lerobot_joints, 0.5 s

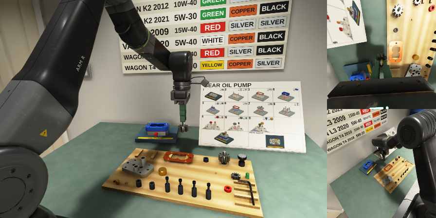R joints 13 48 66 0 66 78, 626 -198 154, -1 0 -100, -100 1 1, 9. Torso joints 529. Base. Camera -94 -308 410, 93 25 -28, 24 -97 -5
{"j1.pos": 13.0, "j2.pos": 48.3, "j3.pos": 66.0, "j4.pos": -0.1, "j5.pos": 65.9, "j6.pos": 77.8, "grip.pos": 8, "t1.pos": 529.0, "forward.pos": 0.0, "left.pos": 0.0, "turn_left.pos": 0.0}

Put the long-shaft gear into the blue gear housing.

{"j1.pos": 3.5, "j2.pos": 53.3, "j3.pos": 53.7, "j4.pos": -0.1, "j5.pos": 73.3, "j6.pos": 84.0, "grip.pos": 0, "t1.pos": 529.1, "forward.pos": 0.1, "left.pos": 0.0, "turn_left.pos": 0.0}
